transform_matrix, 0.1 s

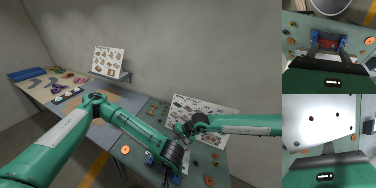R 435 -195 161, 9 43 -90, 46 78 42, 0. L 305 -121 160, 12 -6 -99, 50 87 1, 71. Base. Camera 144 -4 718, 81 -1 -59, -1 -100 0
right matrix: -0.883 0.460 0.091 0.435 0.452 0.784 0.425 -0.195 0.124 0.417 -0.901 0.161; gripper: 0.000
left matrix: -0.858 0.499 0.125 0.305 0.495 0.867 -0.065 -0.121 -0.140 0.006 -0.990 0.160; gripper: 0.071
base: 0.000 0.000 0.000

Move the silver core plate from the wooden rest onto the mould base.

right matrix: -0.888 0.455 0.058 0.423 0.432 0.786 0.443 -0.188 0.156 0.419 -0.895 0.162
left matrix: -0.852 0.500 0.157 0.316 0.492 0.866 -0.086 -0.126 -0.179 0.004 -0.984 0.164; gripper: 0.070
